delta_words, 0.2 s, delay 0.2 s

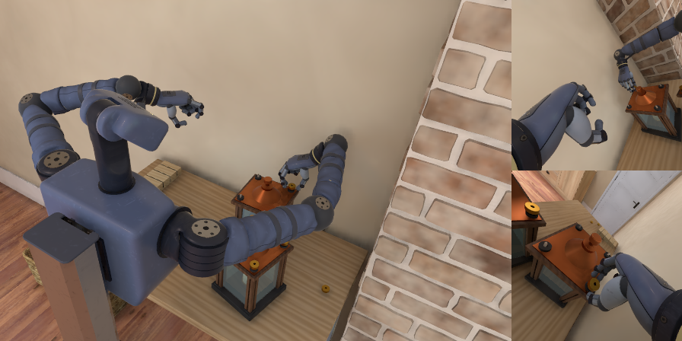R 192 921 1132, -6 100 2, -95 -6 29, 32, tips 15 23 124, 24 70 125, 6 70 126, -10 40 66, -21 39 59. L -151 713 1168, 46 88 11, -85 47 -22, 18, tips 17 -24 106, 17 -70 108, 6 -44 74, -10 -40 66, -21 -39 60. Base. Camera 1994, 4 61 79, 100 -7 0

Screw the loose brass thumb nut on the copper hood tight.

R up 1 near 1 ccw 8 close 1t500500501i500500500m500500500l500500500 L near 1 close 1t500501500i500500500m500500500r500500500l501500499 B500500500
